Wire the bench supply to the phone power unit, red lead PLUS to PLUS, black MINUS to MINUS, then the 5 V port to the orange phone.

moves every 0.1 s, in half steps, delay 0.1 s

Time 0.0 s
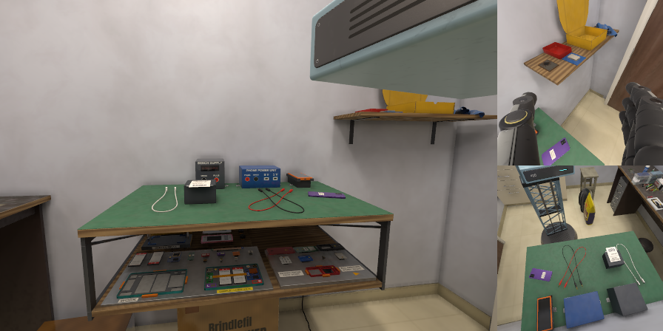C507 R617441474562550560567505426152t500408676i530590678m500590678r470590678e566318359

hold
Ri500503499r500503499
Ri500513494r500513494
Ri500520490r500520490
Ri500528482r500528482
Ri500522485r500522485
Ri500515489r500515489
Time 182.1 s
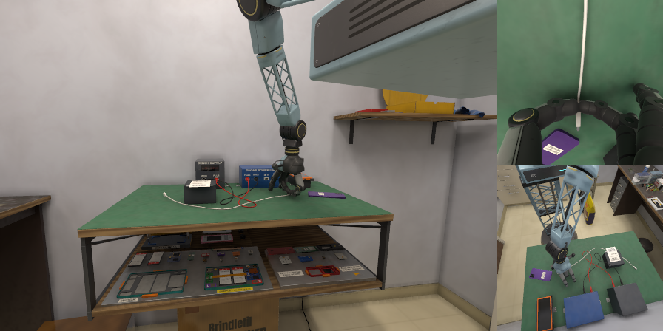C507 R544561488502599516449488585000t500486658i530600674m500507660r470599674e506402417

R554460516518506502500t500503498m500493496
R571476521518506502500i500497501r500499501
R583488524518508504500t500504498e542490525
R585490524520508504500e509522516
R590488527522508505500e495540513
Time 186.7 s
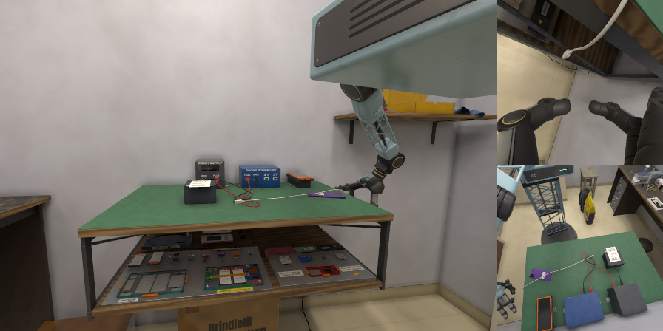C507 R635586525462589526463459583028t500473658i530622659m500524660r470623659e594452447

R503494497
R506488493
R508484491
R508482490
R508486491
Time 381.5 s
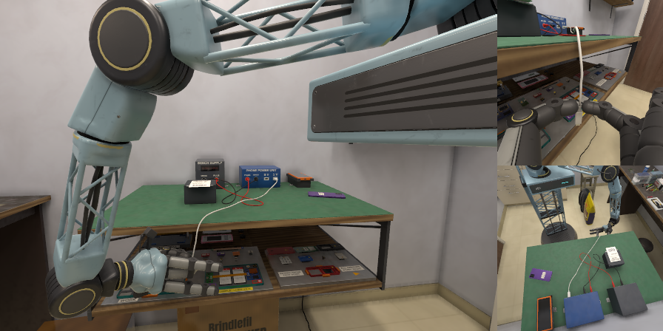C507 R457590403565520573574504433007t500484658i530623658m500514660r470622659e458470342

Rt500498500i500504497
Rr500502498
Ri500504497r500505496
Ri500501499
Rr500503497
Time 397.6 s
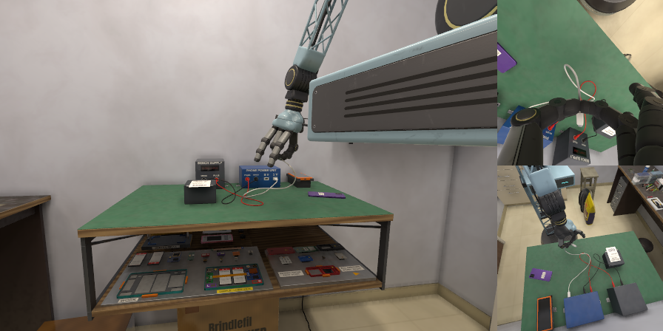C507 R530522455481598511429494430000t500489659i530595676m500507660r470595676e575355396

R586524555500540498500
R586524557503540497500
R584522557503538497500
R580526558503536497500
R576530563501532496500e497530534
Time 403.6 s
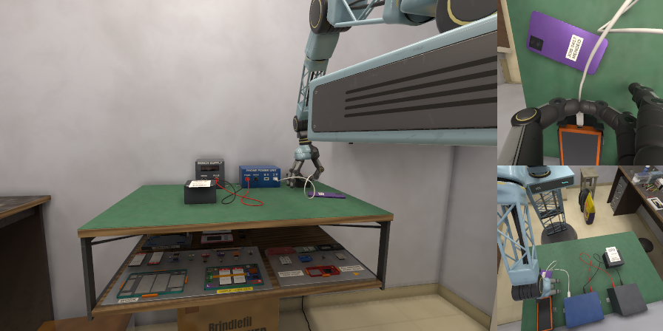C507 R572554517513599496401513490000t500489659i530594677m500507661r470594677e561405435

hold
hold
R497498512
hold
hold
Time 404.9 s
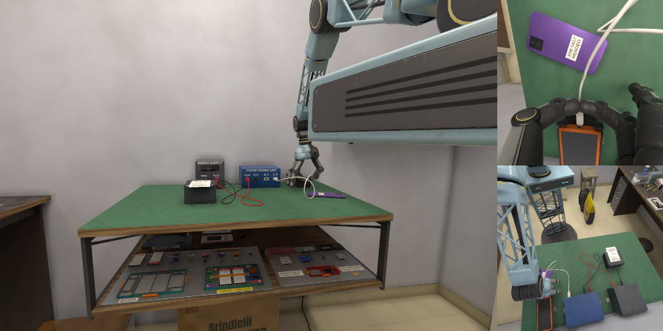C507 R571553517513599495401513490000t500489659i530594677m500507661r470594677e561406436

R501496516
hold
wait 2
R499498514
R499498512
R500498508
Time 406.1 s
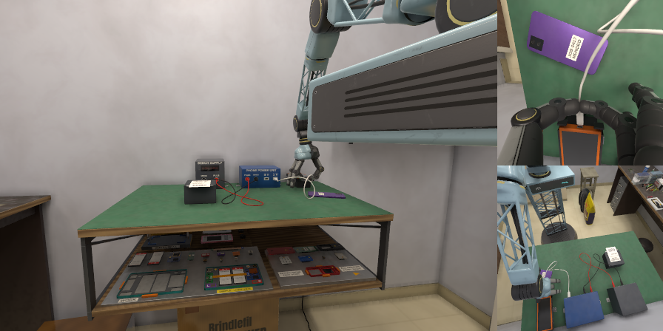C507 R572553517513599496401513490000t500489659i530594677m500507661r470594677e561405435

hold
R500498500t500513492i500499500m500481488r500499500
Rt500509494i500497501m500486492r500497501
R500498500t500508495i500499500m500488493r500499500
hold
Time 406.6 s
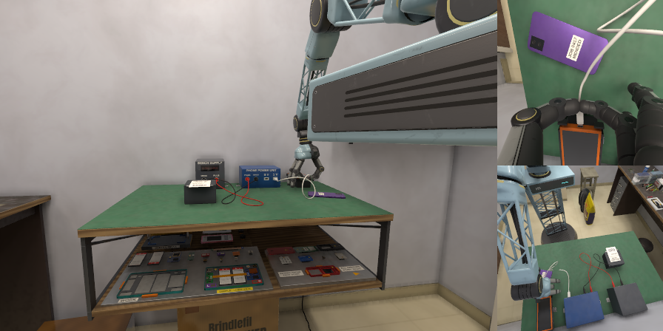C507 R572553517513599496401513490000t500488659i530592677m500507661r470593677e561404435

Ri500501499r500501499
Ri500502500r500502499
hold
Ri500501500
R502500500499500504500
R502500502498500508500
R502498502498500510500
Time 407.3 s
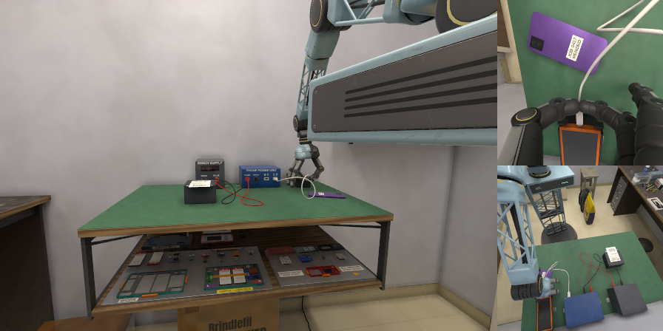C507 R572553517512599496401511490000t500488659i530594677m500507661r470594676e563404435

R500498502500500510500e520498502
R500498502500500510500
R502500500498500508500t500510493m500486491
R504500501499500506500t500511492m500484489
Rt500513492m500482488
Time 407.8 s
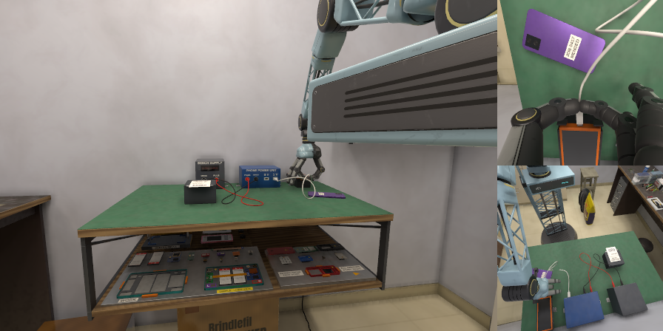C507 R572553517504600495401504490000t500488659i530594677m500507661r470594676e567404436

Rt500511493m500484490
Ri500499500m500485490r500499500
Rt500508495m500488493
R500500502t500509494m500487492
R499500504i500501500m500488493r500501500
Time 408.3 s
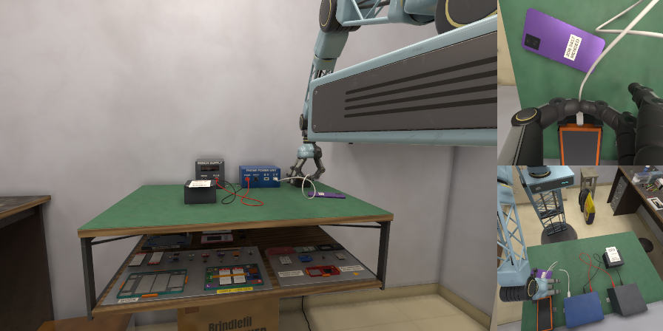C507 R572553517503600495401502490000t500489660i530593677m500507661r470593676e569404436

Rm500487492
R499500506t500510493m500485490
Rt500512492m500483489
Rt500513491m500481487
Rt500514490m500479485
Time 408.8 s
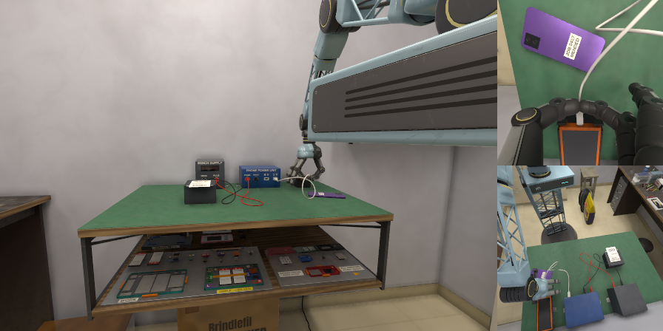C507 R572553517503600494401502490000t500489660i530594677m500507661r470594676e568405436

Rt500516489m500477484
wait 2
Rm500477483
R499498506
R498498508
R500498510
R500498510
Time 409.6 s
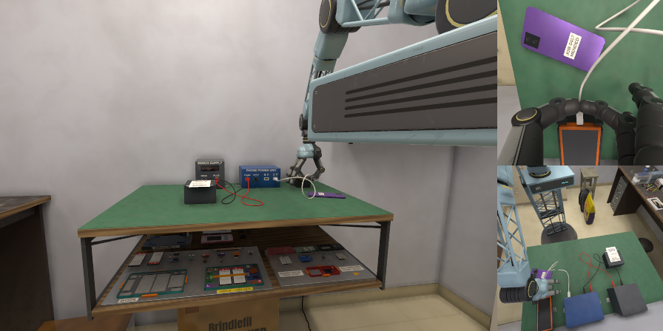C507 R572553518503600494401502490000t500489660i530594677m500507661r470594676e568405436

R498498510
R498498510
R498498510
hold
hold
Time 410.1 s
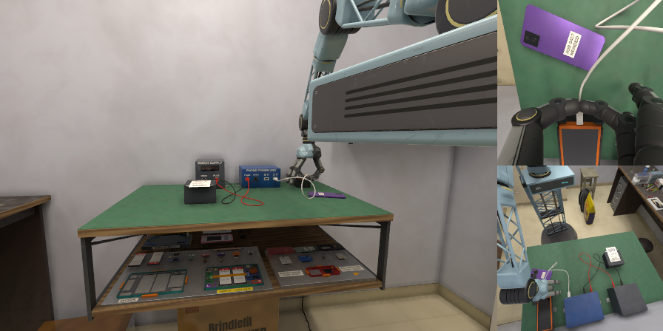C507 R571553518503600494401502490000t500489660i530594677m500507661r470594676e568406437

hold
R499496512
R499496514
hold
R499496516
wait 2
R499496512
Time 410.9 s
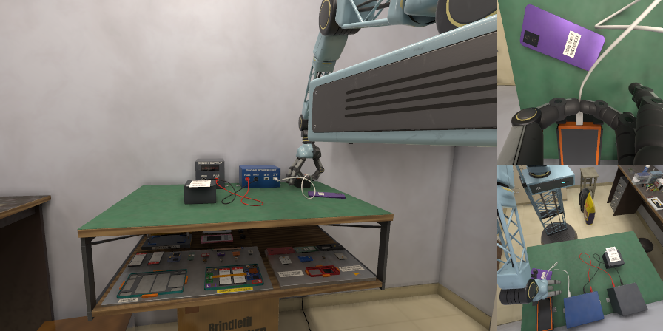C507 R571553518503600494401502490000t500489660i530594677m500507661r470594676e568406437

R500496510
R501496506
R501496504
R502498500
R502498498
hold
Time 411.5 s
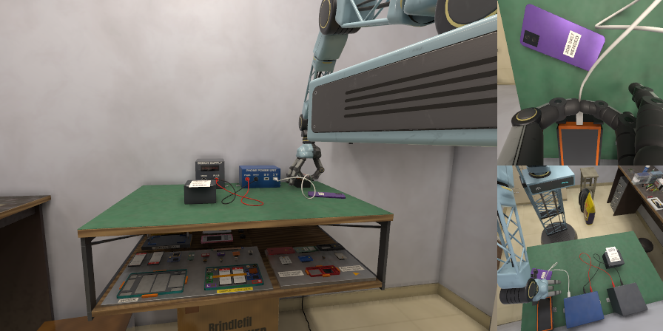C507 R571553518503600495401502490000t500489660i530594677m500507661r470594676e569405436

R500500498t500513491i500499500m500481487r500499501
R500500498t500509494i500497501m500486492r500497501
Rt500508494i500498500m500488492r500498501
Ri500501500m500487492r500499500
Rt500509494r500502499
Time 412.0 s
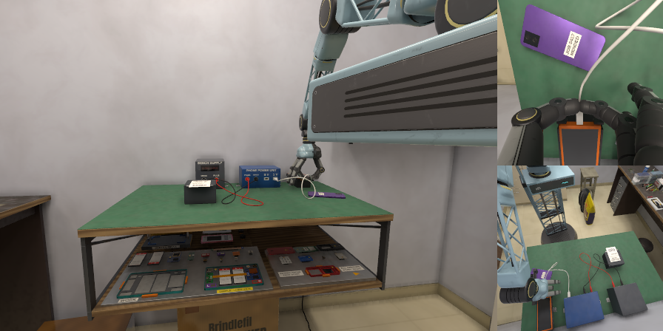C507 R572553518503600495401502490000t500489660i530592677m500507661r470592677e569405436

Rm500486492
R500500498m500486491
Rt500510493
Rm500485491
R500500498i500500499
hold
Rt500511493m500484490
Rt500512492m500482488r500501500
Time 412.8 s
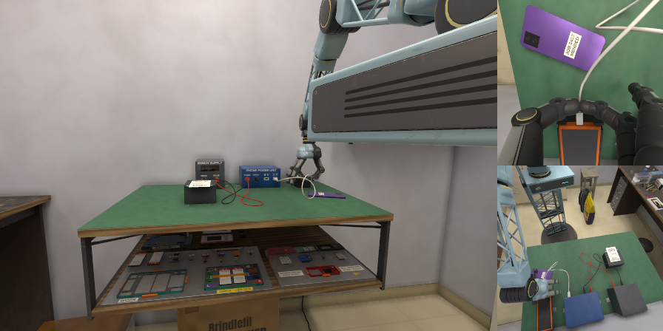C507 R572553518503600495401502490000t500489660i530594676m500507661r470594676e569405436

Rt500514490m500480486
Rt500515489m500478484
Rt500516489m500476483
R501500496
hold
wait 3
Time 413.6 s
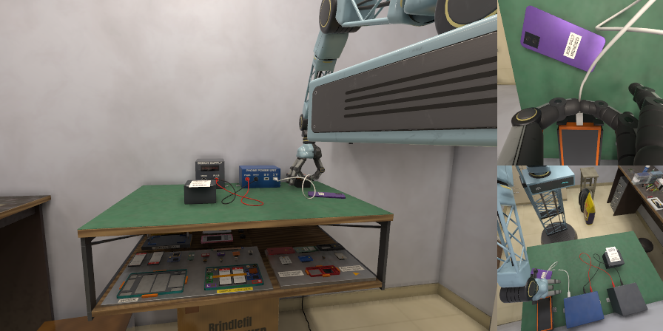C507 R572553518503600495401502490000t500489660i530594676m500507661r470595676e569405436

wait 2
R500498500
R500498502
R499500504t500514490m500478485r500499500
R501500506t500511492i500498501m500483489r500497501
R501498506t500508494m500488492
R499498506t500509494i500499501m500487492r500499500
Rt500511493i500501500m500484490r500501500
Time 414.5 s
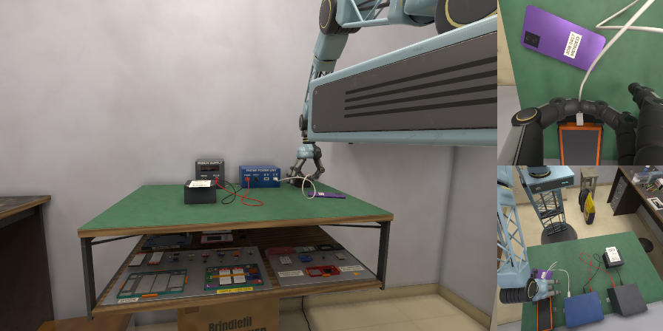C507 R572553518503600494401502490000t500489660i530593677m500507661r470592677e569405437

R499498506t500512492m500482489
Rt500513491m500480487r500502499
Rt500515490m500478485
Rt500516489m500477483
R498498508
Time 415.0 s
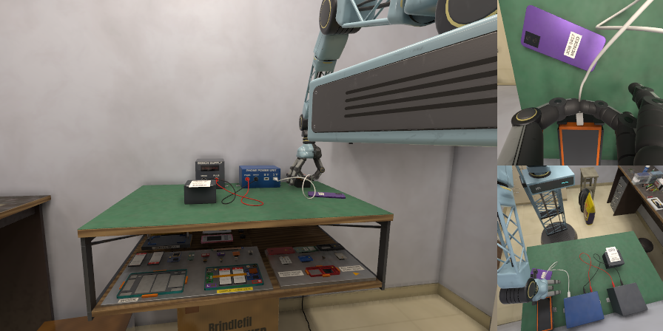C507 R572553518503600494401502490000t500489660i530594677m500507661r470594676e569406437

R498496510
hold
R496496511
hold
R497496512
hold
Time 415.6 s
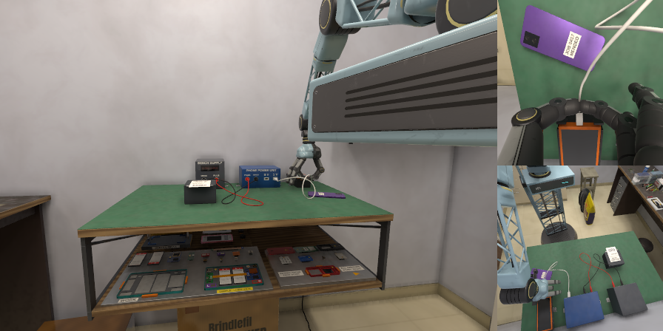C507 R571553518503600494401502490000t500489660i530594677m500507661r470594676e569406437

hold
R500496510t500514490i500502499m500478485r500501500
R501498506t500501502i500511495m500496501r500511495
R501498504t500473514i500520489m500529515r500520489
R500500502t500454516m500548516r500522487
Rt500456512i500517488m500549512r500518488
Rt500470505i500514489r500513490
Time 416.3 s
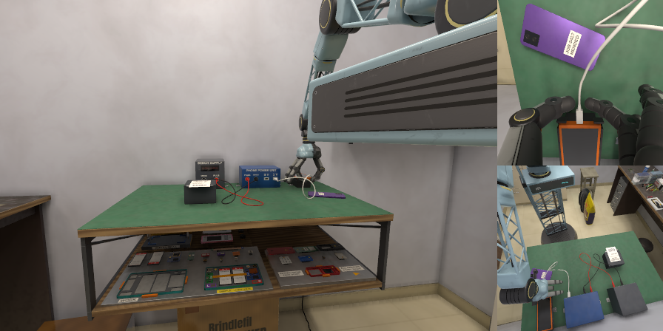C507 R571553518503600495401502490052t500462674i530612667m500538677r470615665e569405437

Ri500511491
R500496498t500495499m500504500
R501486496t500498498
R502474492
R499460485502500500500t500498500
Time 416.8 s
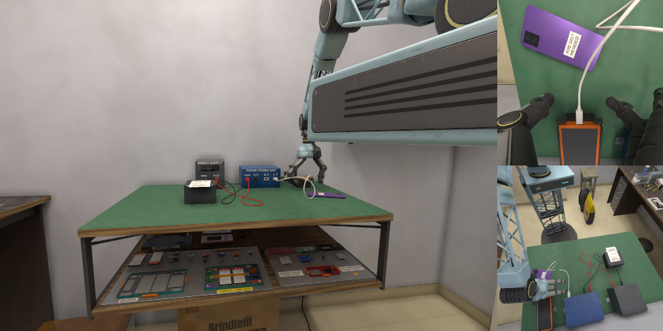C507 R571551518503600495401502490094t500441676i530624657m500558678r470625657e569403435

R494452478504500501500t500499500
R484446468512498503500
R475450456520496504500
R463452445527494506500
R454454437531494507500
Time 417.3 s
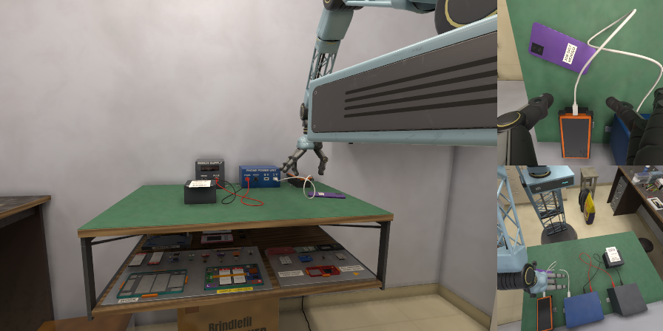C507 R568539510501600506401501488095t500439676i530624657m500558678r470625657e569384424

R446458437529496506500
R437464440525496505500
R432470445524498503500
R432474447520500502500
R444480457516500503500
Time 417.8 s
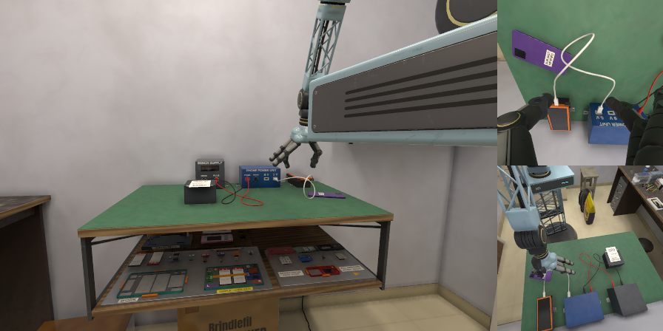C507 R552530495496595530401500485096t500439676i530624657m500558678r470625657e562367408

R459486471510500502500
R477494483506500501500
R484494490
hold
hold
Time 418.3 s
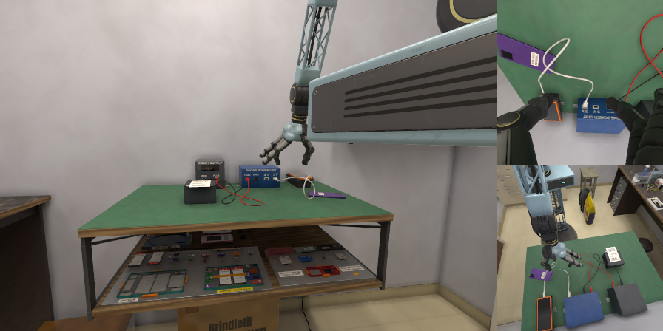C507 R544526489495593537401500486096t500439676i530624657m500558678r470625657e557364403

hold
hold
hold
R499498496502500500500t500497500m500503500
R498496489t500493500m500507500
R498492481502500500500t500490500m500510500
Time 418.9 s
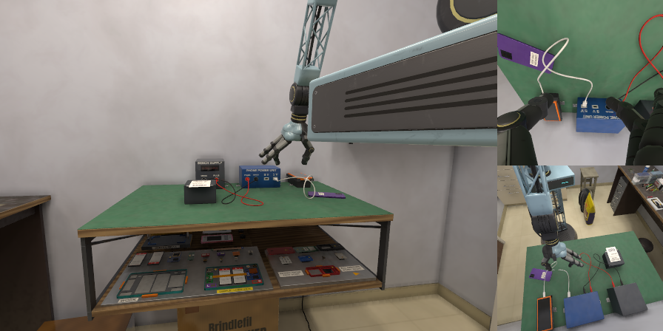C507 R544526489495593537401500485096t500439676i530624657m500559678r470625657e557364403

R497490477502500500500t500488500m500511500
R497488475504500501500t500488500m500511500
R495488476t500488500m500512500
R496490481502500500500t500488500m500512500
R497494487t500490501m500512500
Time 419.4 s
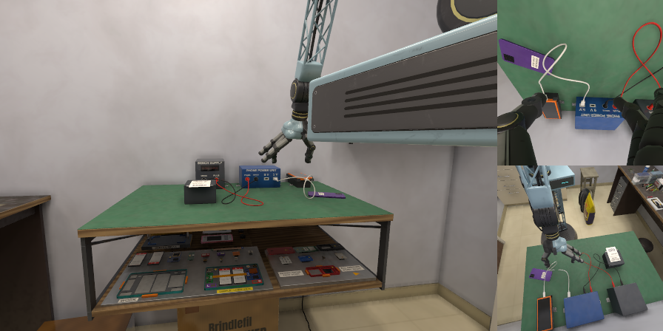C507 R543524483494592540401500485131t500422676i530624657m500577678r470625657e556360398

R499496494t500489500m500511500
R499498496t500494501m500508500
Rt500493499
hold
hold
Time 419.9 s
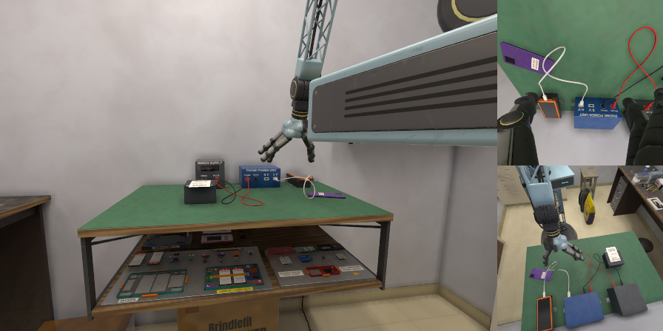C507 R542523482494591540401500485152t500411676i530624657m500591678r470625657e556359397

hold
hold
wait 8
R495506515494500499500
R487514532488500497500
R478526553480500496500e477542542
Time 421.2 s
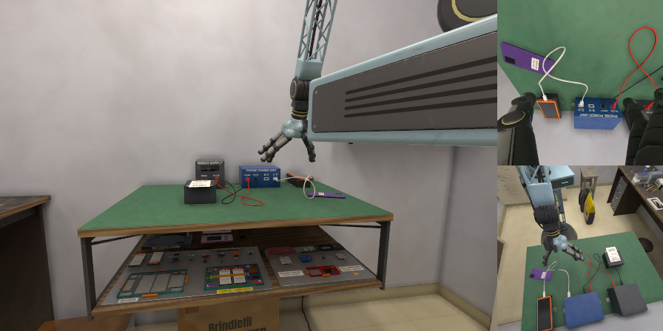C507 R541524484494592538401500485152t500407675i530624657m500591678r470625657e555361400

R474532564476500497500e472556553
R471534569472500496500e472566562
R471534567472500496500e476574564
R472534566474500497500e480578563
R474532562474500497500e483582562
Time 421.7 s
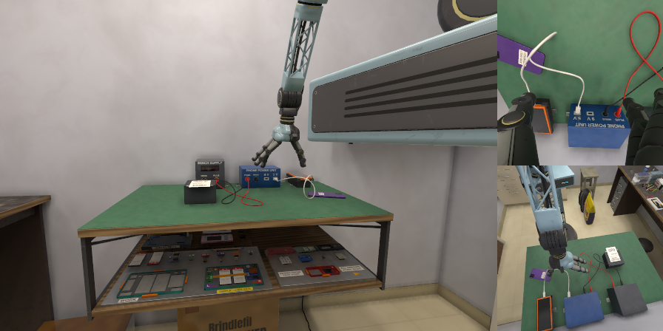C507 R536531498498598518401500486152t500407675i530624657m500591678r470625657e549374412

R475530558476500497500e485584558
R479530551478500497500e489582553
R483524539482500498500
R488516528488500499500
R492510517494500499500
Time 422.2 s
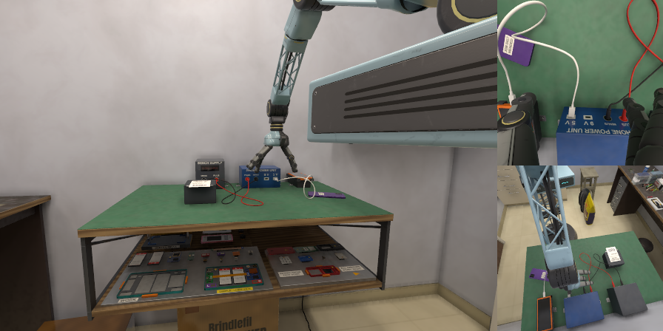C507 R530539512501600497401500485152t500407675i530624657m500591678r470625657e546395426

R496506509496500499500
hold
hold
hold
hold
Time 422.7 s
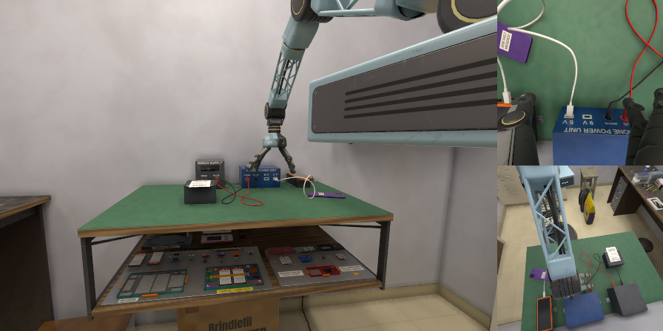C507 R529540514501600493401500485152t500407675i530624657m500591678r470625657e545400429

hold
R495488485508500502500
R491474463516500503500
R486456442522500503500
R484450431526500503500
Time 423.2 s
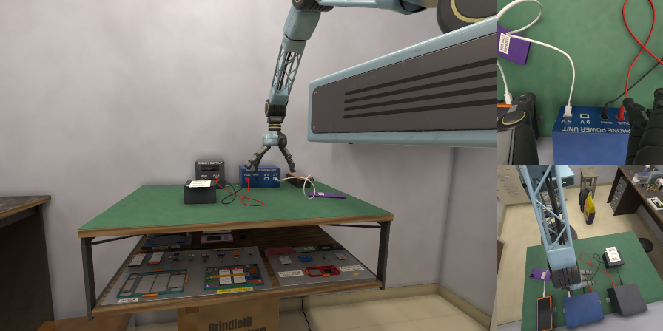C507 R528537510500600500401500486152t500407675i530624657m500591678r470625657e545394425

R473452427528500504500
R463454423526500503500
R449462424522500503500
R436470427518500502500
R430476428516500501500
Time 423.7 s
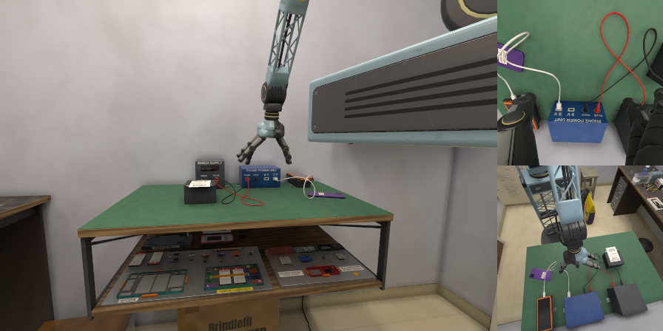C507 R518526491497597523401500486152t500407675i530624657m500591678r470625657e540371405

R427476429516500501500
R427476429516500501500
R431478432514500501500e449476424
R443482443512498503500e459482436
R458488458510498502500e464490447
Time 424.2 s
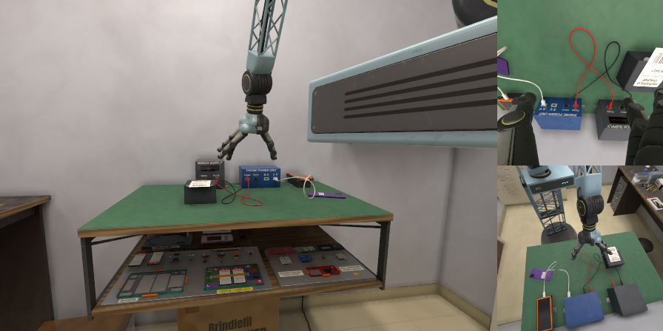C507 R499520473495593536401500486152t500407675i530624657m500591678r470625657e526363385

R473492474506500501500e472494461
R481496482e481498475
R491496492502500500500e490498488
Re495500495
hold
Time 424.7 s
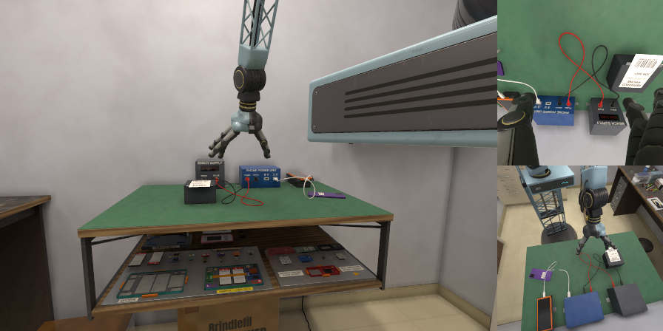C507 R494518468494591541401500485152t500407675i530624657m500591678r470625657e520361375

hold
hold
hold
hold
hold
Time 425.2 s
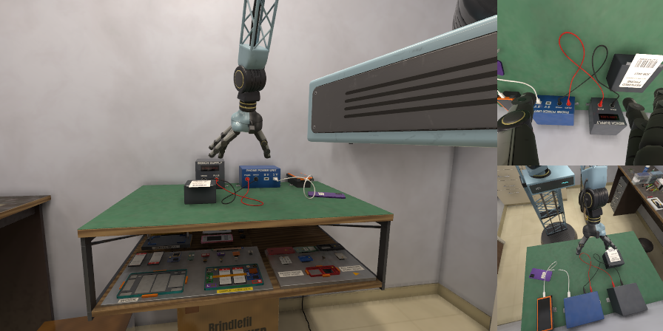C507 R494518468494591540401500485152t500407675i530624657m500591678r470625657e520361375

hold
hold
hold
hold
hold
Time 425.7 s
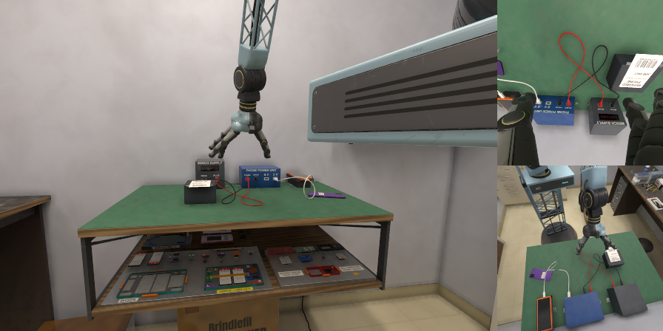C507 R494518468494591540401500485152t500407675i530624657m500591678r470625657e520361375

done
